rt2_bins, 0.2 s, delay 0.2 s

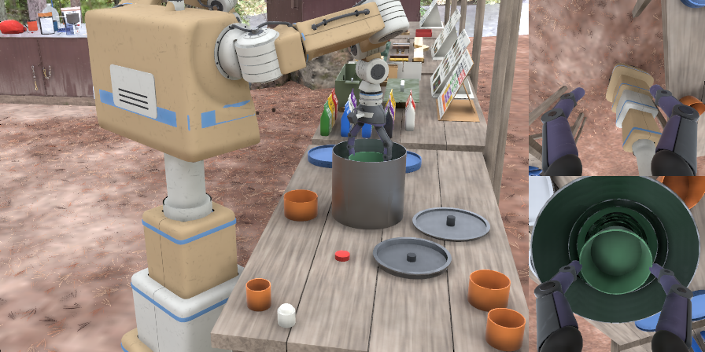R 428 -249 171, -1 0 -100, 2 100 0, 102, tips 0 -61 146, 0 58 147. L 390 280 253, 0 0 -100, 35 -94 0, 99, tips 0 58 146, 0 -57 147. Base. Camera -807 -1217 722, 62 70 -36, 74 -67 -3

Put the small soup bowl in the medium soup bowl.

0 128 128 113 128 128 128 80 128 128 128 128 128 128 128 128 128 128 128 128 55 128 128 128 128 128 128 128 128 128
